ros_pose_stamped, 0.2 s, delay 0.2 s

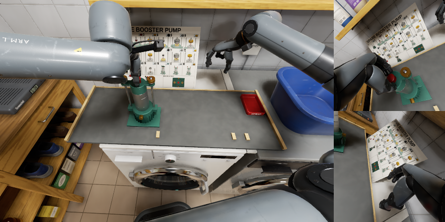R 624 -355 165, 0 -1 -100, 81 58 -1, 67, tips 16 5 124, 27 88 125, 6 89 125, -13 41 67. L 527 5 237, -1 -1 -100, -100 3 1, 31, tips 17 -23 124, 26 -70 125, 6 -70 125, -13 -40 67. Base. Head -12 52. Camera 124 -15 546, 61 -13 -78, -21 -98 0
right_pose: {position: {x: 0.6236, y: -0.3546, z: 0.1654}, orientation: {x: 0.458, y: 0.889, z: -0.004, w: 0.000}}
right_gripper: {position: 0.0674}
right_thumb: {thumb_x: 0.0165, thumb_y: 0.0046, thumb_z: 0.1235}
right_index: {index_x: 0.0273, index_y: 0.0885, index_z: 0.1252}
right_middle: {middle_x: 0.0056, middle_y: 0.0885, middle_z: 0.1247}
right_ring: {ring_x: -0.0131, ring_y: 0.0405, ring_z: 0.0668}
left_pose: {position: {x: 0.5269, y: 0.0045, z: 0.2371}, orientation: {x: 0.695, y: -0.719, z: 0.001, w: 0.008}}
left_gripper: {position: 0.0314}
left_thumb: {thumb_x: 0.0171, thumb_y: -0.0225, thumb_z: 0.1241}
left_index: {index_x: 0.0257, index_y: -0.0704, index_z: 0.1247}
left_middle: {middle_x: 0.0056, middle_y: -0.0703, middle_z: 0.1250}
left_ring: {ring_x: -0.0131, ring_y: -0.0401, ring_z: 0.0667}
base: {forward: 0.0000, left: 0.0000, turn_left: 0.000}
head: {pan: -0.210, tilt: 0.900}

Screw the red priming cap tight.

right_pose: {position: {x: 0.6234, y: -0.3553, z: 0.1653}, orientation: {x: 0.458, y: 0.889, z: -0.004, w: 0.000}}
right_gripper: {position: 0.0681}
right_thumb: {thumb_x: 0.0166, thumb_y: 0.0040, thumb_z: 0.1235}
right_index: {index_x: 0.0277, index_y: 0.0889, index_z: 0.1252}
right_middle: {middle_x: 0.0056, middle_y: 0.0887, middle_z: 0.1247}
right_ring: {ring_x: -0.0132, ring_y: 0.0403, ring_z: 0.0664}
left_pose: {position: {x: 0.5274, y: 0.0036, z: 0.2375}, orientation: {x: 0.882, y: -0.470, z: -0.001, w: -0.001}}
left_thumb: {thumb_x: 0.0172, thumb_y: -0.0226, thumb_z: 0.1241}
left_index: {index_x: 0.0253, index_y: -0.0697, index_z: 0.1247}
left_middle: {middle_x: 0.0056, middle_y: -0.0704, middle_z: 0.1249}
left_ring: {ring_x: -0.0132, ring_y: -0.0402, ring_z: 0.0662}
